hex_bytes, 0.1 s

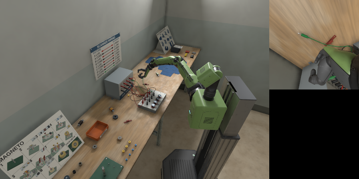R 16 957 1519, -98 17 9, 14 95 -26, 12, tips 17 27 107, 17 66 108, 6 43 74, -10 40 66. Base. Camera 1059, -1 61 79, 100 1 0

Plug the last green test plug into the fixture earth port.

8437EE80D85B8B0880DF6800800800800800800800800800800800800800800800
